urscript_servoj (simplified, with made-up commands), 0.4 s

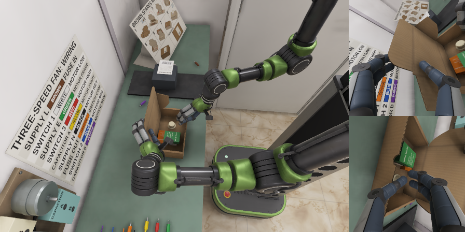R joints -27 -12 109 1 -84 -4, 470 -13 942, 69 41 -59, 51 30 81, 2, tips 0 -8 144, 12 11 147, -12 11 147. L joints 10 13 89 45 -106 -51, 591 101 1066, 40 -89 -21, -48 0 -88, 50, tips 0 34 146, 12 -33 147, -12 -33 147. Torso joints 756. Base. Camera 425 430 1706, 9 -52 -85, -99 -12 -4
right: servoj([-0.4665, -0.2048, 1.9035, 0.0155, -1.4582, -0.0714])
right: rq_move(252)
right: set_thumb([0.000, -0.008, 0.144])
right: set_index([0.012, 0.011, 0.147])
right: set_middle([-0.012, 0.011, 0.147])
left: servoj([0.1741, 0.2301, 1.5451, 0.7775, -1.8417, -0.8826])
left: rq_move(153)
left: set_thumb([0.000, 0.034, 0.146])
left: set_index([0.012, -0.033, 0.147])
left: set_middle([-0.012, -0.033, 0.147])
set_torso([0.756])
set_base([0.000, 0.000, 0.0000])

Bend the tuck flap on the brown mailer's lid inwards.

right: servoj([-0.4645, -0.2113, 1.8528, 0.0222, -1.3865, -0.0749])
right: rq_move(175)
right: set_thumb([0.000, -0.045, 0.150])
right: set_index([0.012, 0.011, 0.146])
left: servoj([0.1221, 0.1142, 1.7207, 0.6122, -1.5690, -1.2166])
left: rq_move(154)
set_torso([0.755])
set_base([0.000, 0.000, 0.0002])
